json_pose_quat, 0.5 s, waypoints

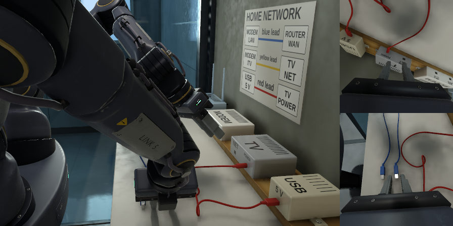R 384 -127 17, 5 59 -81, 100 -9 0, 24. L 545 -4 117, 66 -6 -75, -17 96 -22, 32. Base. Camera 275 -657 372, 22 93 -28, 97 -23 0
{"right": {"position": [0.384, -0.127, 0.017], "rotation": [0.209, -0.701, -0.642, -0.230], "gripper": 0.024}, "left": {"position": [0.545, -0.004, 0.117], "rotation": [0.344, -0.118, 0.928, -0.077], "gripper": 0.032}, "base": [0.000, 0.000, 0.000]}

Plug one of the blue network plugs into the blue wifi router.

{"right": {"position": [0.384, -0.128, 0.015], "rotation": [0.210, -0.702, -0.641, -0.230], "gripper": 0.000}, "left": {"position": [0.545, -0.004, 0.116]}}
